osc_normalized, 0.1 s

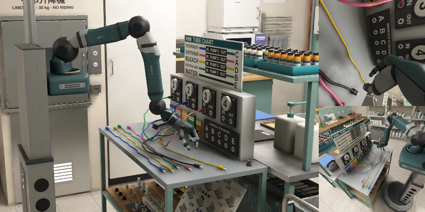R 539 -301 78, 8 -61 -79, 99 16 -2, 13, tips 15 27 125, 15 67 125, 6 43 74. Camera -388 -2023 707, 40 89 -22, 91 -41 0

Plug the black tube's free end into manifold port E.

[-0.015, -0.042, -0.045, 0.006, -0.005, -0.028, 0.73, 0.000, 0.000, 0.000, 0.000, 0.000, 0.000, 0.000, 0.000, 0.000]
